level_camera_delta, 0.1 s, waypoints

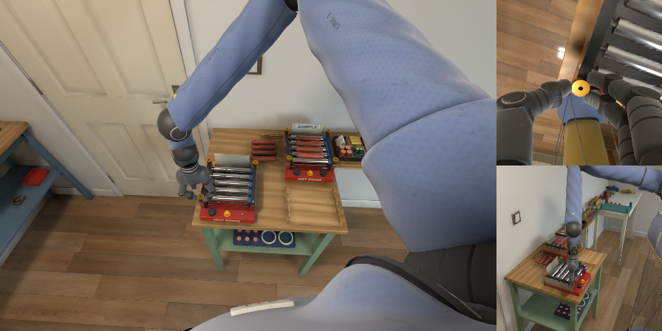R -187 751 457, 1 100 1, 98 -1 20, 18, tips 0 -21 176, 15 20 178, -15 17 177. Base. Head -19 51. Camera 871, 0 78 63, 100 0 0

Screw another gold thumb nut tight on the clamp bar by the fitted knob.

R500499500499448500499t500500500i500499500m500500500 B500500500 E502499
